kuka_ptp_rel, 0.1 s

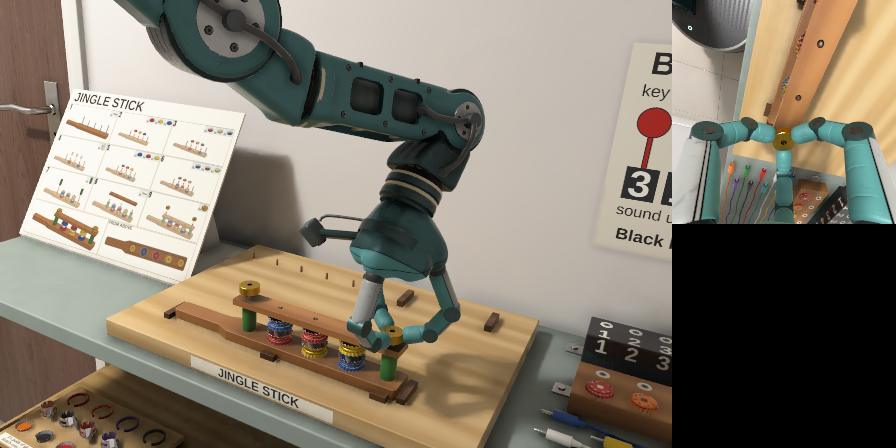R joints 30 42 35 -13 -113 -22, 455 -244 87, 4 -1 -100, 98 -17 4, 20, tips 0 -19 136, 16 9 136, -15 9 136. Torso joints 827. Base. Camera -70 -461 414, 82 46 -33, 51 -86 5

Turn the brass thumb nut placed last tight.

PTP_REL {A1 1.41, A2 0.16, A3 -0.38, A4 6.94, A5 0.05, A6 11.14}
GRIP(5.4)
